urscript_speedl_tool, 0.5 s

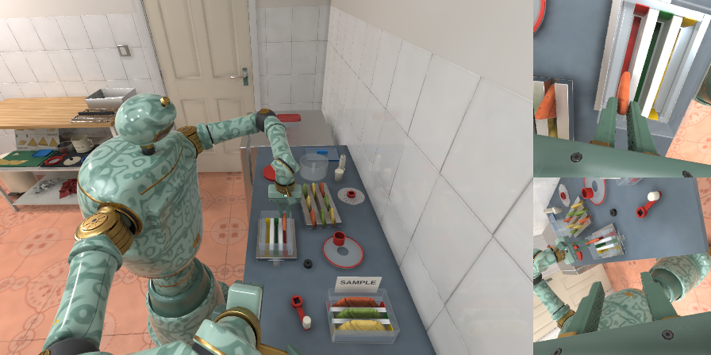R -40 483 261, 12 71 70, -14 71 -69, 46. L 40 693 710, -1 100 -2, -100 -1 3, 14. Base. Camera 790, -2 59 80, 100 4 0

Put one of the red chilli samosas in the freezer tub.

speedl(in_tool([0.000, 0.000, 0.000, 0.00, 0.00, 0.00]), a=5) # right
rq_move(148) # right
speedl(in_tool([-0.001, -0.001, 0.066, 0.00, 0.00, 0.00]), a=5) # left
rq_move(189) # left
set_base([0.000, 0.000, 0.000])
